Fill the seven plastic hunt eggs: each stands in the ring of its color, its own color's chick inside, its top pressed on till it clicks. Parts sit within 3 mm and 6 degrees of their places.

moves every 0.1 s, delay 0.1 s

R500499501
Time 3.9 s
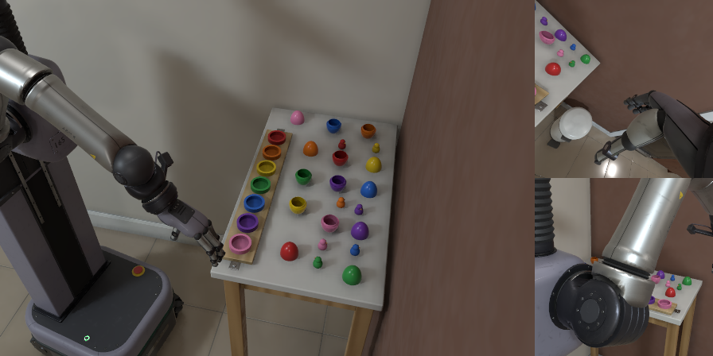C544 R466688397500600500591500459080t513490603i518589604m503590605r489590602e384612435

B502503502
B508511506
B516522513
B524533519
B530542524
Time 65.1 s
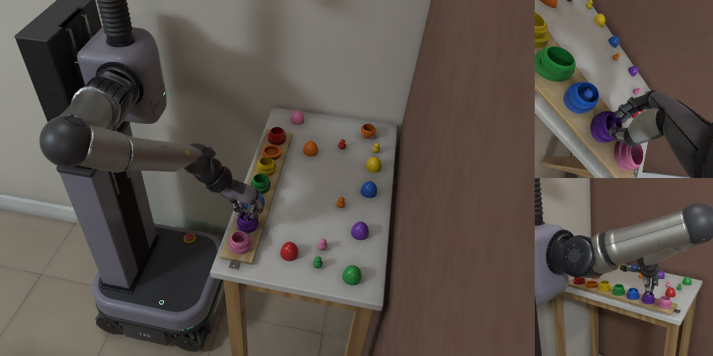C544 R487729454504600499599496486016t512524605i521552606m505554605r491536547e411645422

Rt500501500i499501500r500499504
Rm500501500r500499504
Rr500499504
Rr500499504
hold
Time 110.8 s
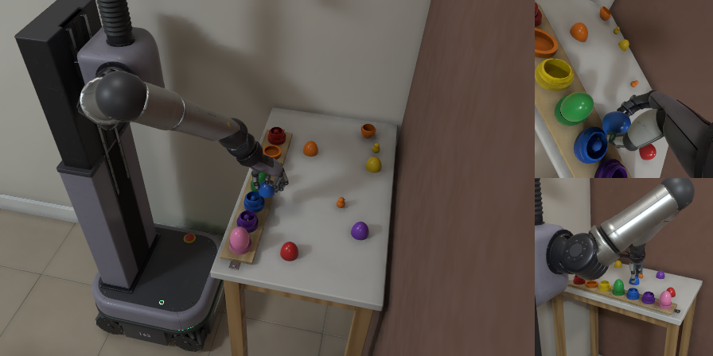C544 R498725472490600499599510506033t512516604i520562605m505562605r492536547e433631435

R488500499
hold
R499500500500499501500
R500500501
hold
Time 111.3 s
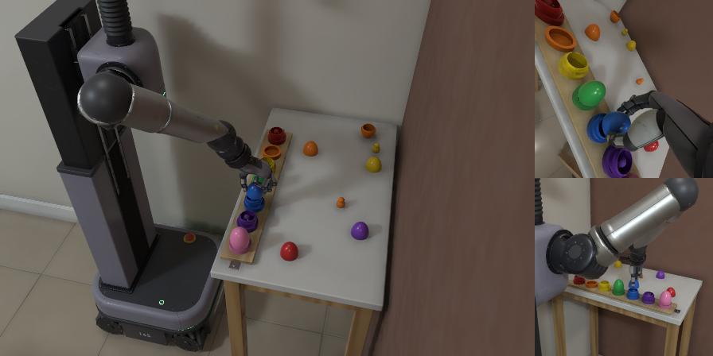C544 R492725471488599499599512511034t512516604i520562605m505562605r492536547e429630434

hold
hold
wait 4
R499503501t502523494i499490498m500489496
R498507501t503528491i499487497m500486495
R498508502t503529491
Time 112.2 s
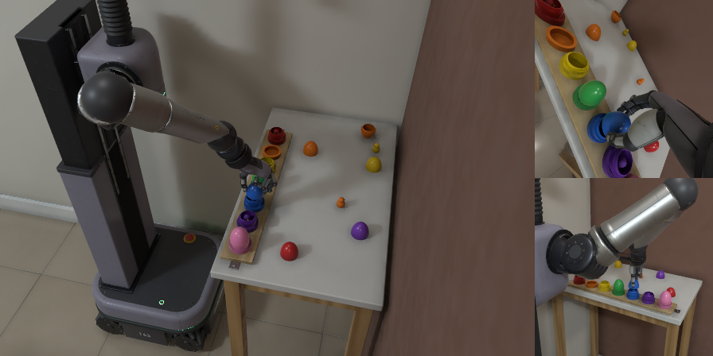C544 R492726471488599499599512512034t512516604i520562605m505562605r492536547e429630434

R499507501i499486497m500485495r500501500
R498504501
R497503501
R496503501500500496500
R497503501501500492500
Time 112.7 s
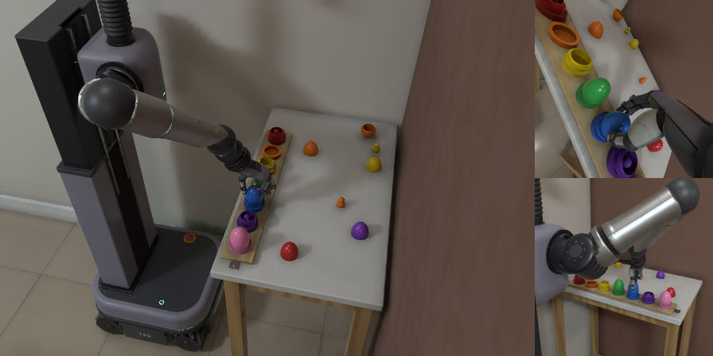C544 R491728471488599499599512512033t512516604i521561605m505563605r492536547e430632433

R498504502501500490500
R500505502501500490500
R500507502
R500508502
R500510501
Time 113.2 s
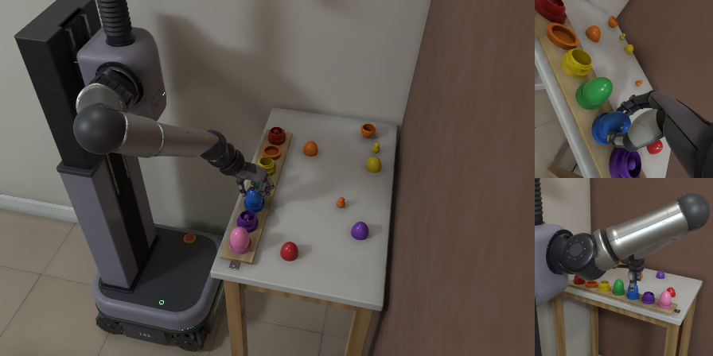C544 R491730472500600500599500512033t512516604i521561605m505562605r492536547e425641426

R500512501
hold
hold
R500510500
hold
